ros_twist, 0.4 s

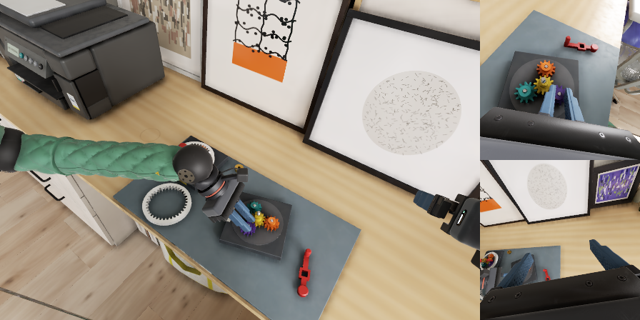R 663 -407 358, 70 25 -67, 28 -96 -6, 110. L 588 -89 62, 22 -62 -75, -94 -34 0, 18. Camera 294 -309 685, 52 44 -73, 68 -74 3

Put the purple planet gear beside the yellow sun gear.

right_twist: {linear: {x: 0.000, y: 0.000, z: 0.000}, angular: {x: 0.00, y: 0.00, z: 0.00}}
right_gripper: {position: 0.110}
left_twist: {linear: {x: 0.000, y: 0.000, z: -0.001}, angular: {x: 0.00, y: 0.00, z: 0.00}}
left_gripper: {position: 0.033}
